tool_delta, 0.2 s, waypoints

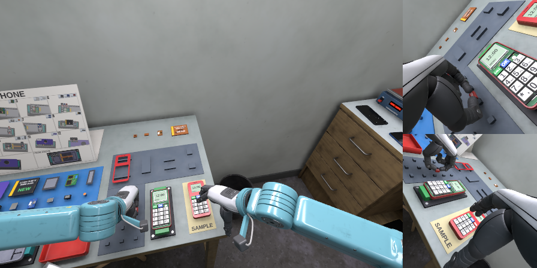R 34 547 229, -17 98 -7, -63 -6 77, 96, tips 15 -12 123, 21 106 124, 4 106 125. L -207 605 267, -1 100 0, 7 0 -100, 3, tips 18 -33 107, 18 -58 108, 7 -44 67. Base. Camera 1455, 0 71 71, 100 0 0

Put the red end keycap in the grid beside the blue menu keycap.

R500500500 L508499490498499518497t501494497i501506497m500500498 B500500500
